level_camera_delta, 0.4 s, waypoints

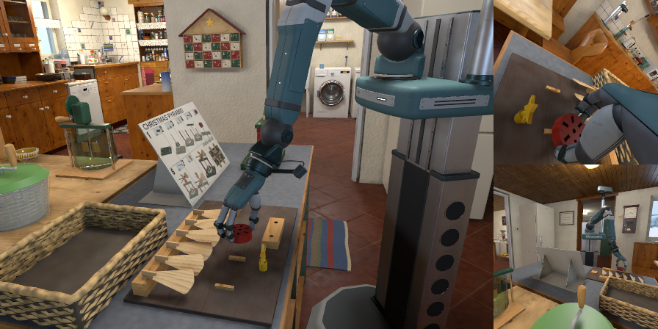R -25 398 670, -6 100 6, -75 -1 -66, 49, tips 15 14 124, 21 78 125, 4 78 125. Base. Camera 479, -1 34 94, 100 3 0

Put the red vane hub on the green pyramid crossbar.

R520452661501530499486t501516498i500490499m500494499 B500500500
